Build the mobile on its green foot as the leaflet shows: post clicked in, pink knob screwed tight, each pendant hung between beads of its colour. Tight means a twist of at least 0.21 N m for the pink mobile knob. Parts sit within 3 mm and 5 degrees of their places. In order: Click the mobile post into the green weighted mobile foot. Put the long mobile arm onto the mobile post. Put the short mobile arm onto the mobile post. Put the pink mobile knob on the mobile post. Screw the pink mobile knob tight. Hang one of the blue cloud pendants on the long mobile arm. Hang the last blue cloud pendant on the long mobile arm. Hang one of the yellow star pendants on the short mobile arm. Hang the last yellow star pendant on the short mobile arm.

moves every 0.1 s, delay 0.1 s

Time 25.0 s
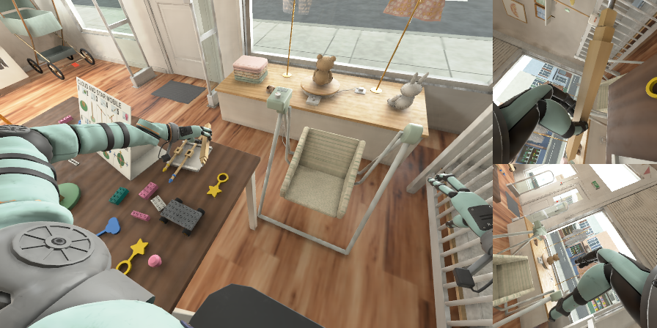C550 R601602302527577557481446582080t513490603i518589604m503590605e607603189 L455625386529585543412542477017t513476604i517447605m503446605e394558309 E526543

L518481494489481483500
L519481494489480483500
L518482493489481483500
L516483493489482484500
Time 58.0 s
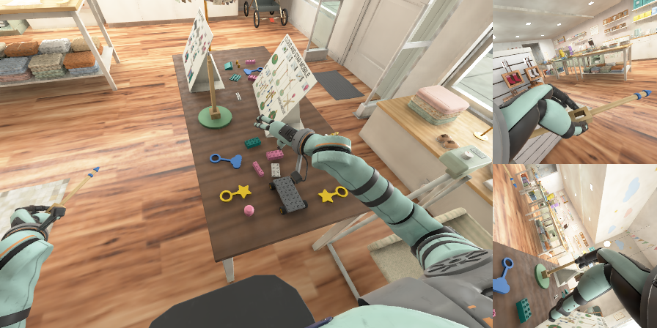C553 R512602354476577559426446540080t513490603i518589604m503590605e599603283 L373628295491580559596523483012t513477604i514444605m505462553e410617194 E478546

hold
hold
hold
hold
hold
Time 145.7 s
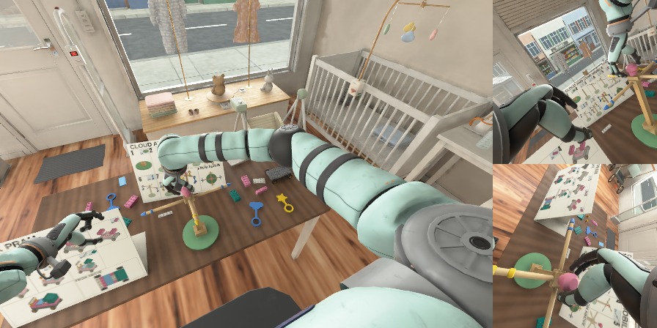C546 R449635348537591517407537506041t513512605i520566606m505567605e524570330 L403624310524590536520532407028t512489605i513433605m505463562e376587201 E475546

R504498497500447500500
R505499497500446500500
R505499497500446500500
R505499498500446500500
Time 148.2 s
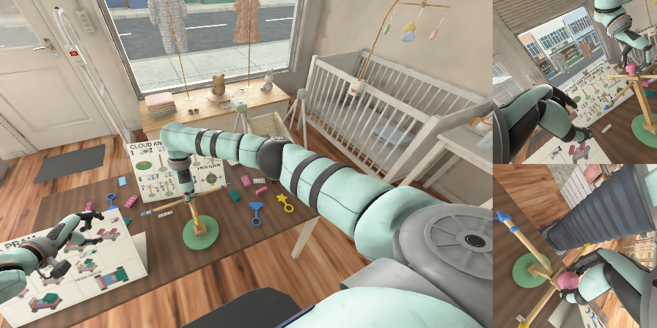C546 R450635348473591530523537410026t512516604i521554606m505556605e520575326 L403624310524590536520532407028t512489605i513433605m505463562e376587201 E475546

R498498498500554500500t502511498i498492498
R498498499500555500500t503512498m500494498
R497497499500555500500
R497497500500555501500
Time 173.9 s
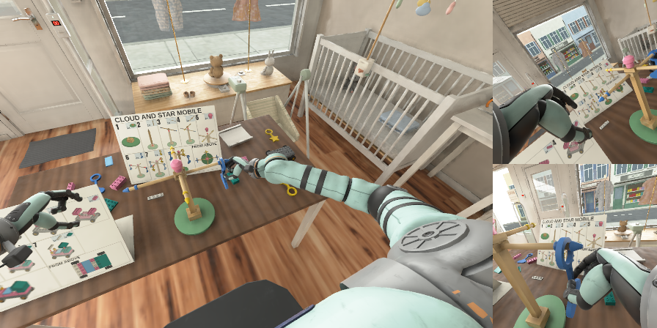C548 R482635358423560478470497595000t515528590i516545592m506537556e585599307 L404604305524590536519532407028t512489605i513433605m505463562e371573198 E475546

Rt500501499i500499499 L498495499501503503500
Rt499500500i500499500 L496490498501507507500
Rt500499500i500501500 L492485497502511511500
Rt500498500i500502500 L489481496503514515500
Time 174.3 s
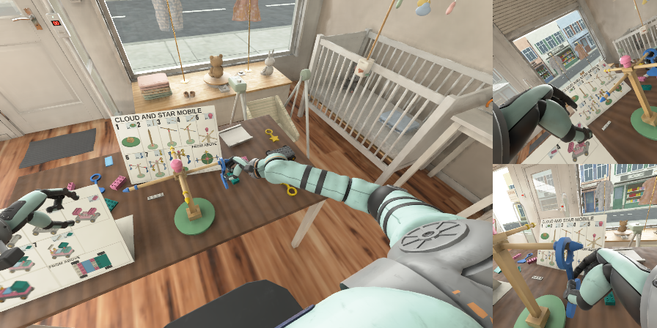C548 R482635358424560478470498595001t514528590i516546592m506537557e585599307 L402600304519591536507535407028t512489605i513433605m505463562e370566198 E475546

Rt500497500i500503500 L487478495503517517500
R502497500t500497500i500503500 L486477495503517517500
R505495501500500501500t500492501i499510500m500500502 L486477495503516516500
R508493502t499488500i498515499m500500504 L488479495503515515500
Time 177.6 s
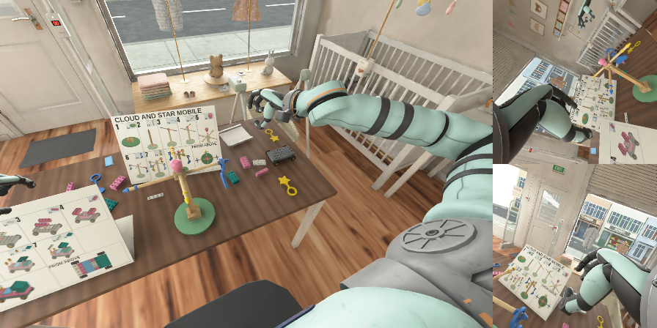C548 R504576360444581515468461586022t513515590i514563591m506536562e607558310 L390584302494591541450533420028t512489605i513433605m505463562e369544194 E475546

hold
B498505496
B495513489
B491522481
B487530475
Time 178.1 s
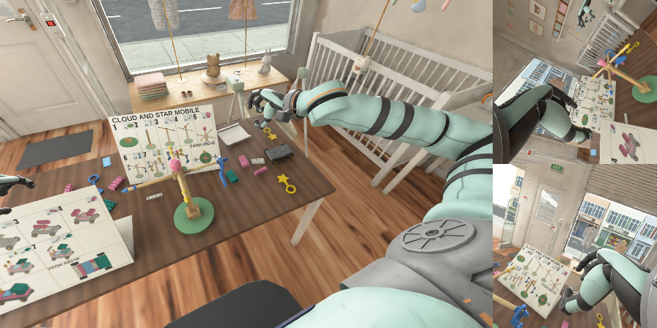C549 R504577359443581515468462587022t513515590i514563591m506536562e606558310 L390584301494591541450533420028t512489605i513433605m505463562e369544192 E475546

B485538469
B483546462
B480552457
B478556454
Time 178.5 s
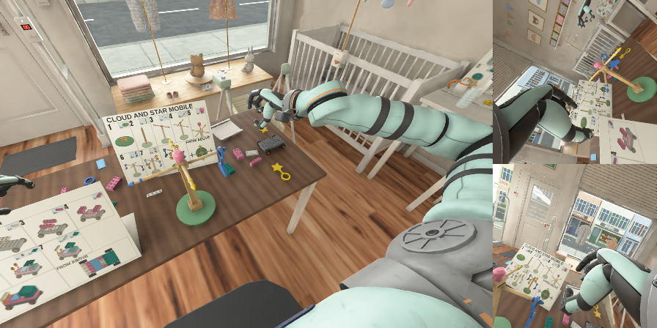C548 R504576359443581515468461586022t513515590i514563591m506536562e606558310 L390584301494591541450533420028t512489605i513433605m505463562e369544194 E475546

B478560451
B477562449
B476562448
B477561449
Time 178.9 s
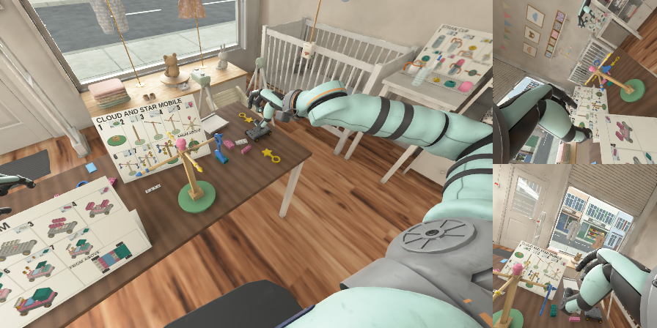C548 R504576360444581515468461586022t513515590i514563591m506536562e607558310 L390584302494591541450533420028t512489605i513433605m505463562e369544194 E475546

B478559451
B479556454
B481551458
B483545463
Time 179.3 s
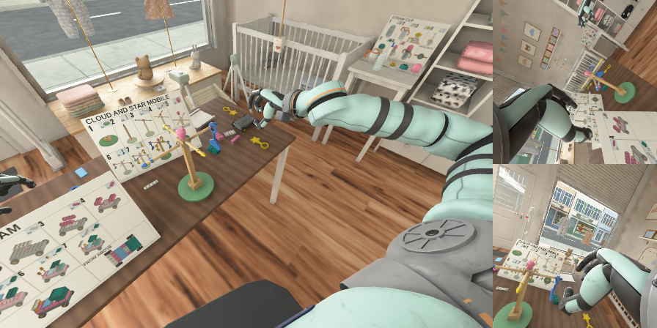C548 R504576360444581515468461586022t513515590i514563591m506536562e608558311 L390584302494591541450533420028t512489605i513433605m505463562e370544195 E475546

B485538469
B488530475
B492521483
B495512490
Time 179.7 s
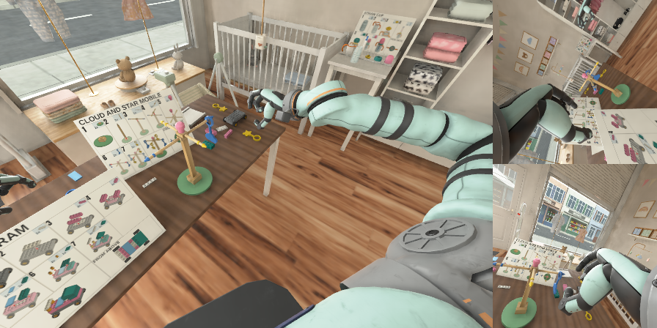C548 R505576360444581515468461586022t513515590i514563591m506536562e608558311 L391584302495591541450533420028t512489605i513433605m505463562e370544196 E475546

B497504496
B495505495
B489511488
B483518480
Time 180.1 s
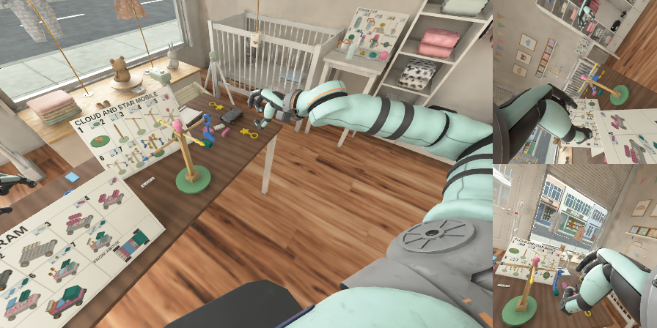C549 R504577359443581515468462587022t513515590i514563591m506536562e606558307 L390584301494591541450532420028t512489605i513433605m505463562e368544191 E475546

B477525474
B471531468
B466536463
B462541458
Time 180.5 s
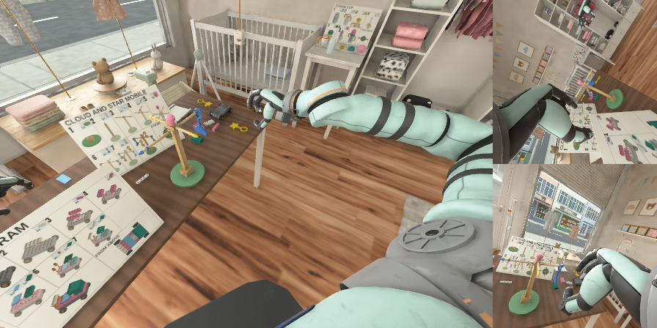C548 R504576359444581515468461586022t513515590i514563591m506536562e607558309 L390584301494591541450533420028t512489605i513433605m505463562e369543193 E475546

B459545453
B457547451
B456549450
B455550449
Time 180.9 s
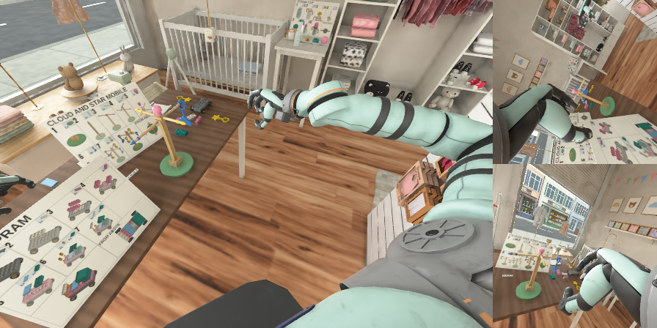C548 R504576359443581515468462587022t513515590i514563591m506536562e606558309 L390584301494591541450533420028t512489605i513433605m505463562e368544194 E475546

B455549450
B457548451
B460545454
B462541458
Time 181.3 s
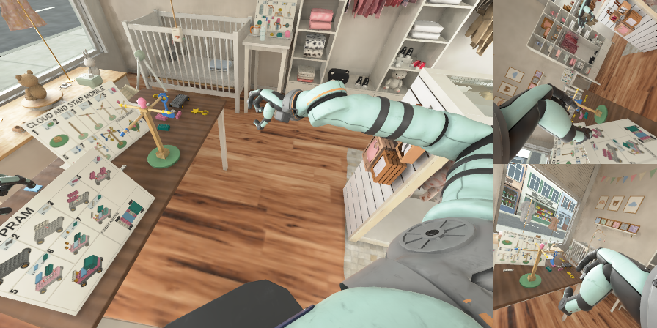C548 R504576360444581515468461586022t513515590i514563591m506536562e607558311 L390584302494591541450533420028t512489605i513433605m505463562e369544196 E475546

B466536462
B471531468
L502499502 B477525474
B483519480
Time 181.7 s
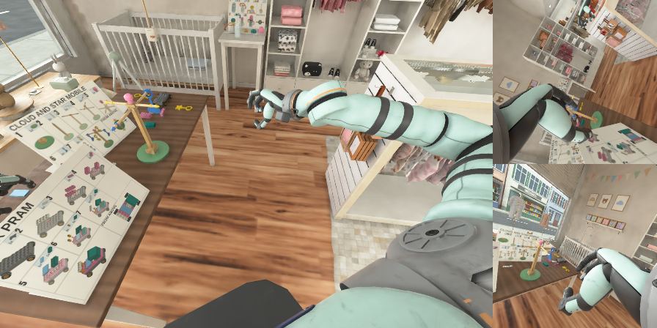C548 R504576360444581515468461586022t513515590i514563591m506536562e607558311 L390584302494591541450533420028t512489605i513433605m505463562e369544196 E475546

B489512488
B495505495
B497505496
B495510492
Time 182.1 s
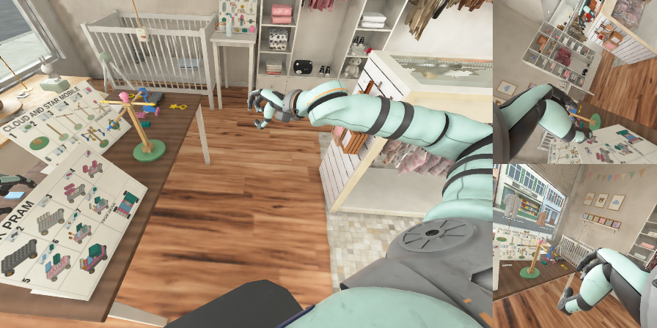C548 R504576360444581515468461587022t513515590i514563591m506536562e607558310 L390584302494591541450533420028t512489605i513433605m505463562e369544194 E475546

B492518486
B489527480
B485535475
B482542470
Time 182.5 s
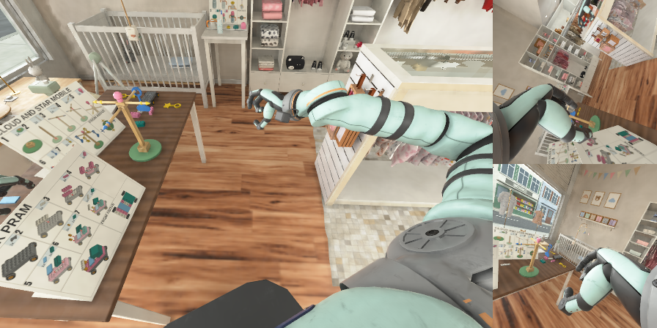C549 R504576359443581515468462587022t513515590i514563591m506536562e606558309 L390584301494591541450533420028t512489605i513433605m505463562e368543192 E475546

B480548465
B478553461
B476557458
B475560456
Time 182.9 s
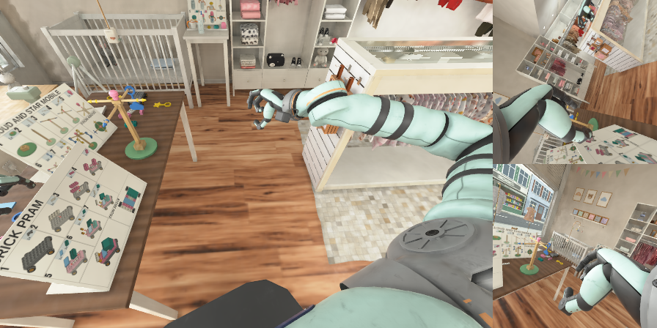C548 R504576359443581515468462587022t513515590i514563591m506536562e607558309 L390584301494591541450533420028t512489605i513433605m505463562e369544194 E475546

B475562454
B475563454
B474562454
B475560455
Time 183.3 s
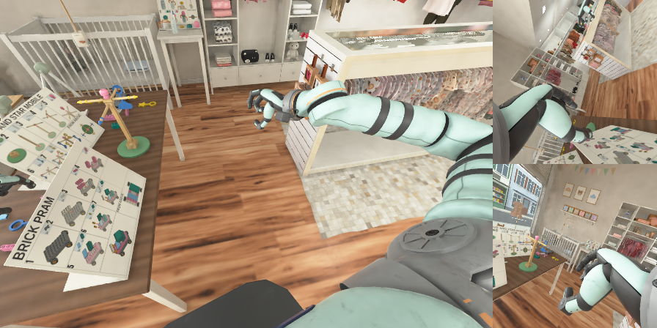C548 R504576360444581515468461586022t513515590i514563591m506536562e607558310 L390584302494591541450533420028t512489605i513433605m505463562e369544195 E475546

B476557458
B477554461
B480549464
B482543468
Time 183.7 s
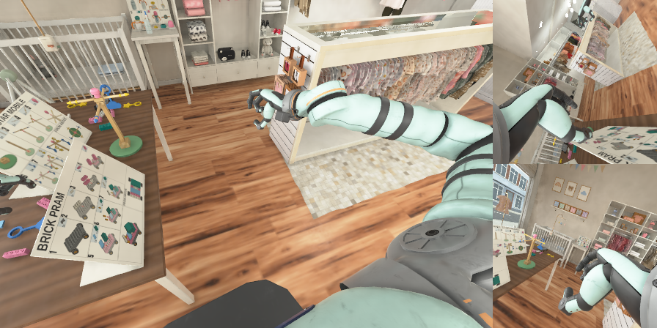C548 R504576360444581515468461586022t513515590i514563591m506536562e607558311 L390584302494591541450533420028t512489605i513433605m505463562e369544195 E475546

B484536473
B488529479
B491521485
B494512491
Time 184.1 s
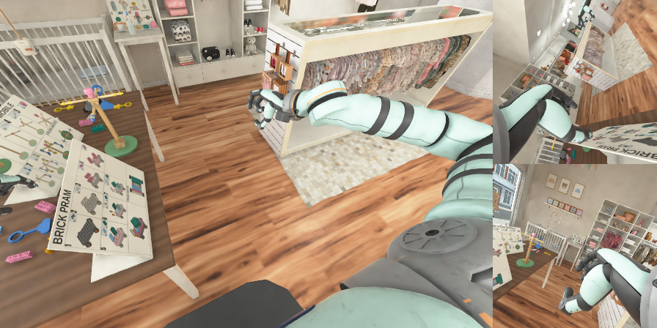C548 R505576360444581515468461586022t513515590i514563591m506536562e608558311 L391584302494591541450533420028t512489605i513433605m505463562e370544196 E475546

B498505496
B498506495
B495513489
B492522483
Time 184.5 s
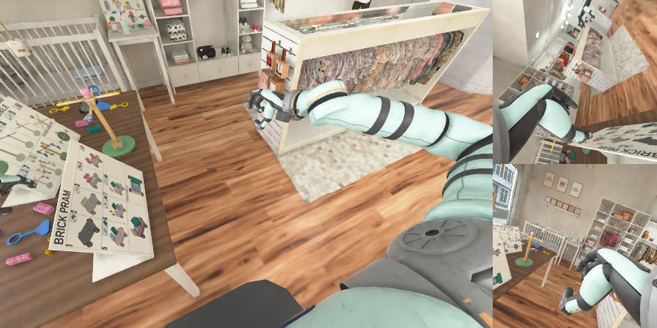C549 R504577360443581515468462587022t513515590i514563591m506536562e606558309 L390584301494591541450533420028t512489605i513433605m505463562e369544193 E475546

B490531476
B487540470
B484547464
B483552460
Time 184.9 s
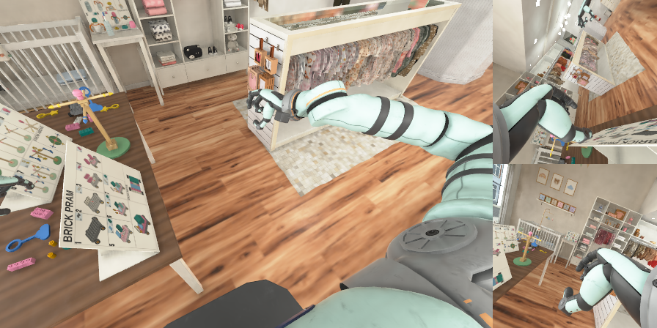C548 R504576359444581515468461586022t513515590i514563591m506536562e606558310 L390584301494591541450533420028t512489605i513433605m505463562e369544193 E475546

B482557456
B480561453
B480563452
B480563452
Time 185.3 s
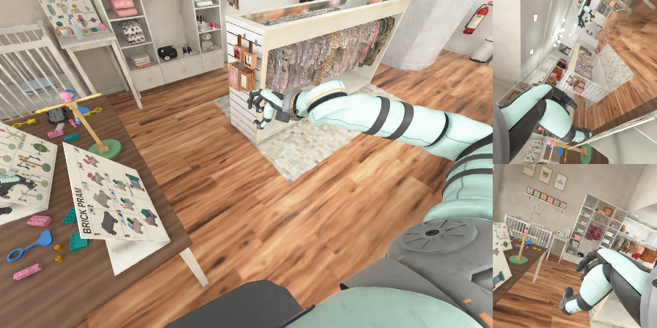C548 R504576360443581515468461586022t513515590i514563591m506536562e606558310 L390584302494591541450533420028t512489605i513433605m505463562e368544194 E475546

B480563452
B480561453
B481557456
B483552460
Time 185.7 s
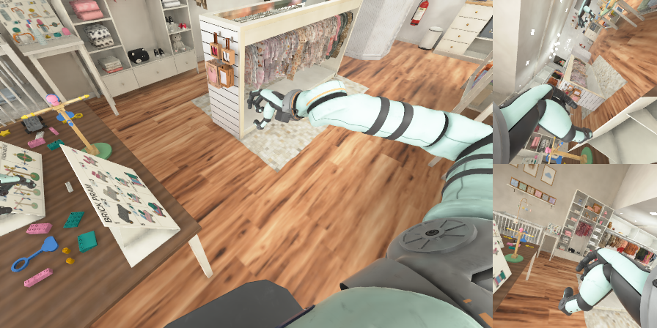C548 R504576360444581515468461586022t513515590i514563591m506536562e607558311 L390584302494591541450533420028t512489605i513433605m505463562e370544195 E475546

B485546465
B487540470
B489532476
B492523482
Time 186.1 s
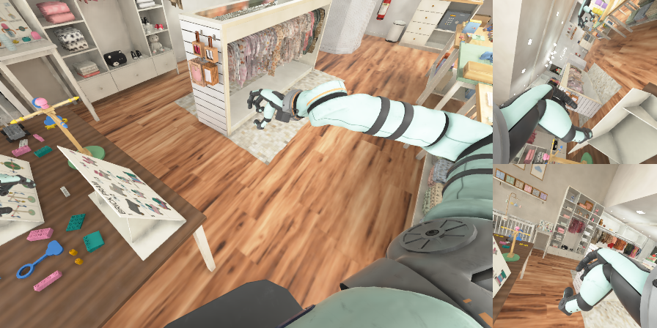C548 R505576360444581515468461586022t513515590i514563591m506536562e608558311 L390584302495591541450533420028t512489605i513433605m505463562e370544195 E475546

B495513489
B498506495
B496505495
B490509490
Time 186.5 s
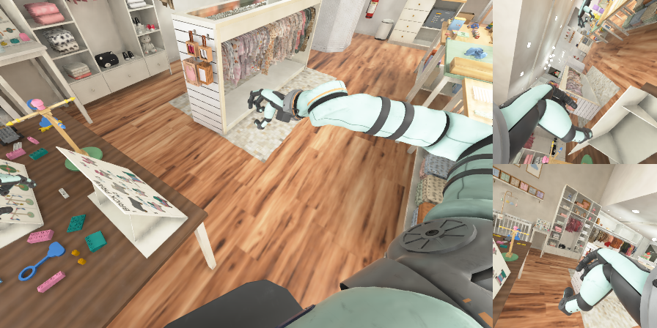C549 R505577360444581515468462587022t513515590i514563591m506536562e607558309 L390584302494591541450533420028t512489605i513433605m505463562e369544194 E475546

B483517483
B477524475
B472531469
B467536464
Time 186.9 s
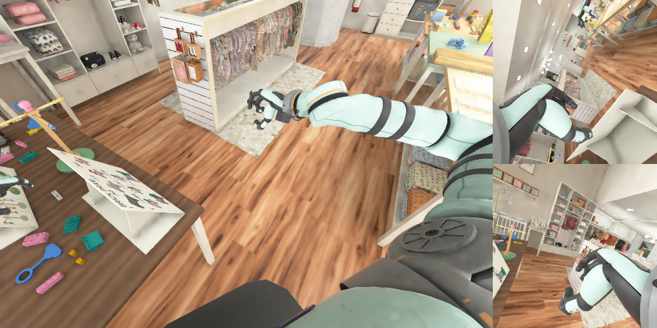C549 R504576358443581515468461586022t513515590i514563591m506536562e606558308 L390584301494591541450533420028t512489605i513433605m505463562e368543192 E475546

B462541459
B459545455
B458547453
B456549451
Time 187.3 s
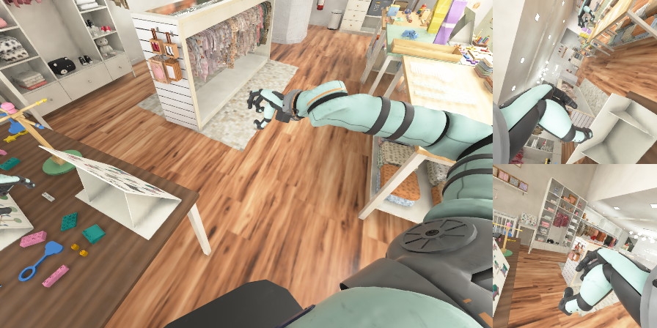C548 R504576359443581515468462586022t513515590i514563591m506536562e606558314 L390584301494591541450533420028t512489605i513433605m505463562e371544194 E475546

B455550450
B456549451
B457547453
B460545456
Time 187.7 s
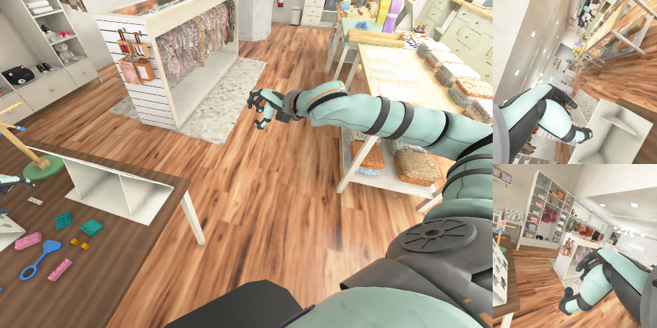C548 R504576360444581515468461586022t513515590i514563591m506536562e607558316 L390584302494591541450533420028t512489605i513433605m505463562e371544196 E475546

B463541459
B467535464
B472530470
B478524476
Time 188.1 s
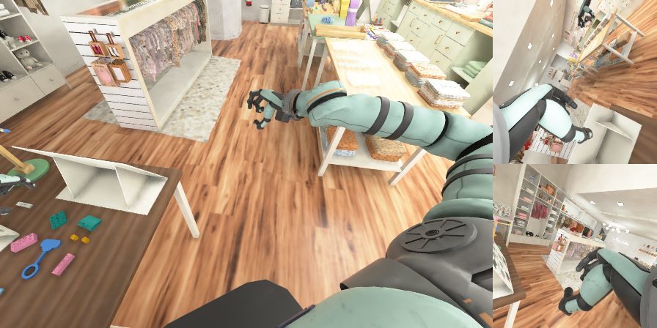C548 R504576360444581515468461586022t513515590i514563591m506536562e607558314 L390584302494591541450533420028t512489605i513433605m505463562e371544196 E475546

B484517482
B491510490
hold
hold
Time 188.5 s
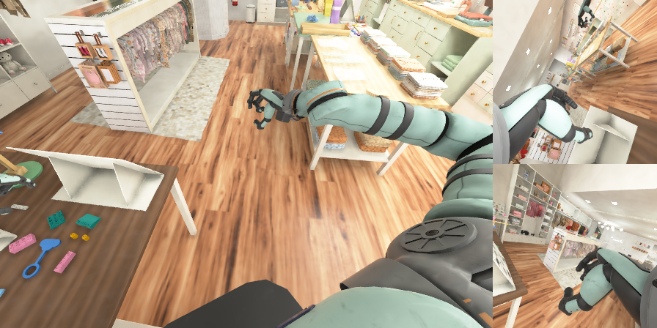C548 R505576360444581515468461586022t513515590i514563591m506536562e608558311 L390584302494591541450533420028t512489605i513433605m505463562e370544196 E475546

hold
hold
hold
hold
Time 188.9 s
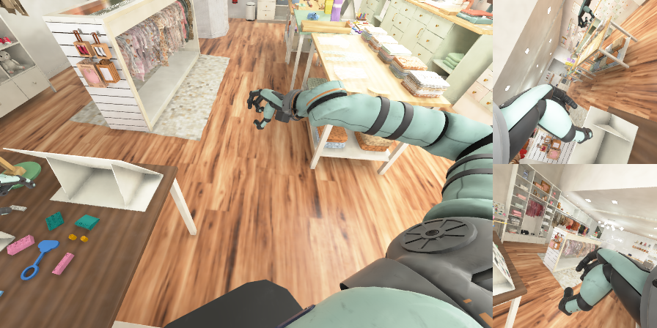C549 R504576359444581515468462587022t513515590i514563591m506536562e607558309 L390584301494591541450533420028t512489605i513433605m505463562e369544193 E475546

hold
hold
hold
hold
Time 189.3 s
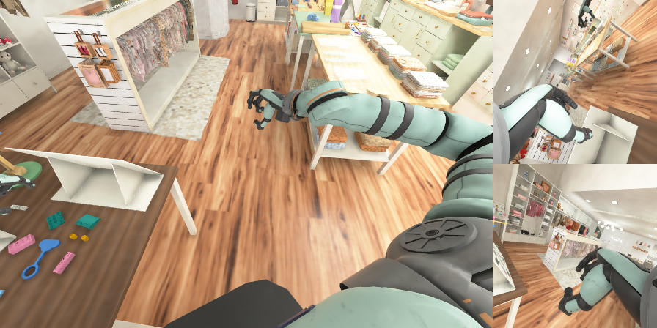C548 R504576360444581515468462586022t513515590i514563591m506536562e607558310 L390584302494591541450533420028t512489605i513433605m505463562e369544194 E475546

B499501499
B492505493
B480511484
B469518475
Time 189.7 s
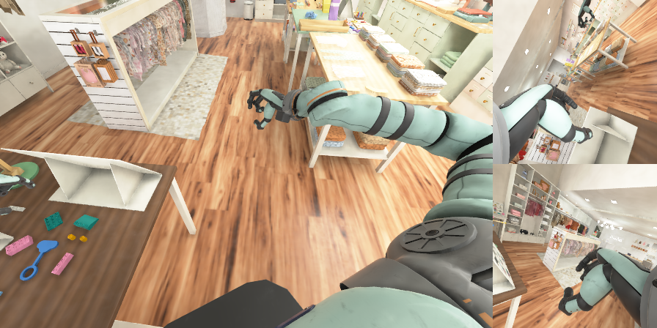C549 R505577358444581514468462587022t513515590i514563591m506536562e607558306 L390585300494591540450533420028t512489605i513433605m505463562e369543190 E475546

B460524468
B454528463
B450531461
B451531461
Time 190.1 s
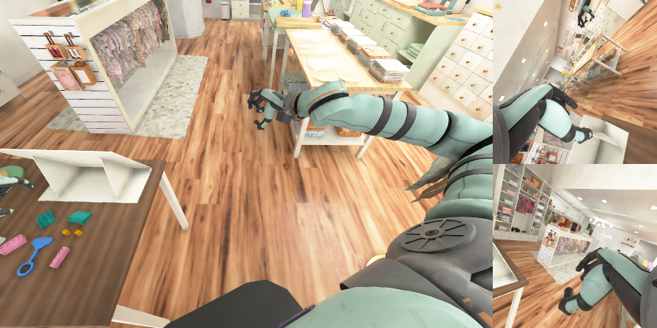C548 R504576359443581515468461586022t513515590i514563591m506536562e607558310 L390584301494591541450533420028t512489605i513433605m505463562e369543194 E475546

B455528463
B461523468
B470518475
B481511484
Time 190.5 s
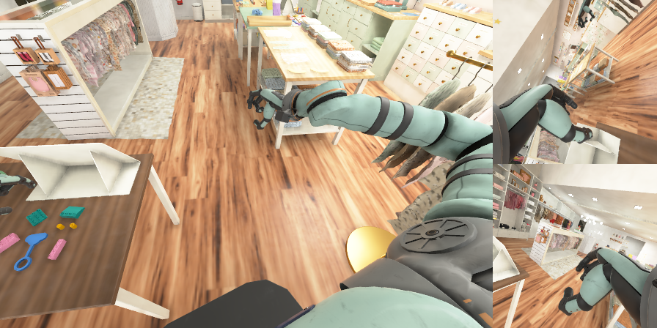C548 R504576360444581516468461586022t513515590i514563591m506536562e607558312 L390584302494591542450534420028t512489605i513433605m505463562e369544196 E475546

B492506493
B497509494
B497521486
B495534476
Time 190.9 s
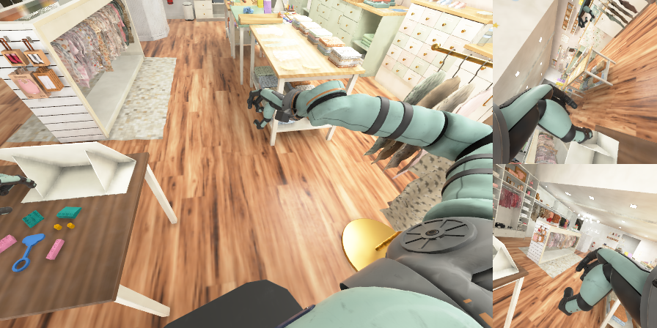C549 R504577360443581515468462587022t513515590i514563591m506536562e606558310 L390584302494591541450533420028t512489605i513433605m505463562e368544193 E475546

B494545469
B492554464
B492557461
B492556461
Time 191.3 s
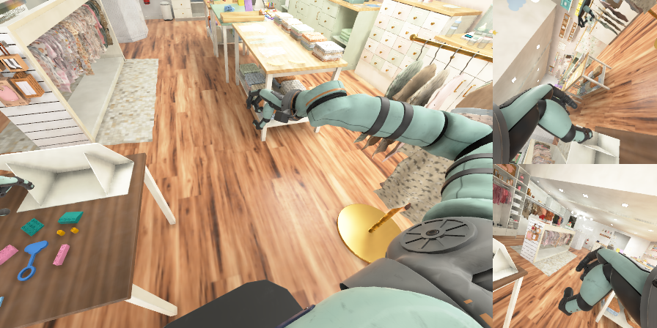C548 R504576359444581516468461586022t513515590i514563591m506536562e607558311 L390584302494591542450534420028t512489605i513433605m505463562e369544195 E475546

B493552464
B494544469
B495532477
B497519487
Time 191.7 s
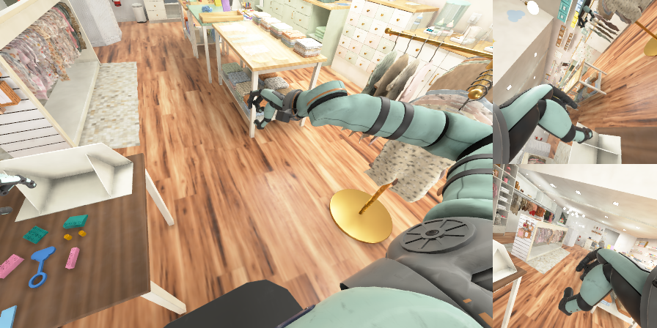C548 R505576360444581515468461586022t513515590i514563591m506536562e609558310 L391585302495591541450533420028t512489605i513433605m505463562e371544195 E475546

hold
hold
hold
hold
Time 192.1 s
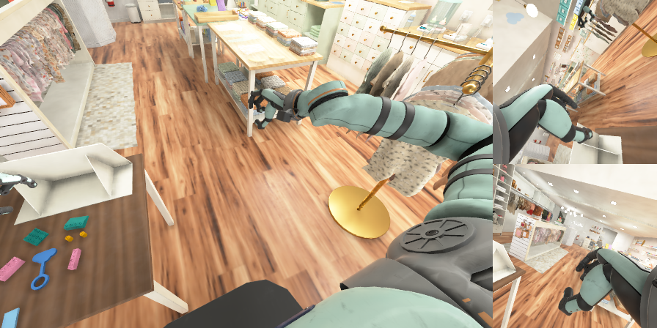C548 R505576360443581515468462587022t513515590i514563591m506536562e607558309 L390584302494591541450533420028t512489605i513433605m505463562e368544194 E475546

hold
hold
hold
hold
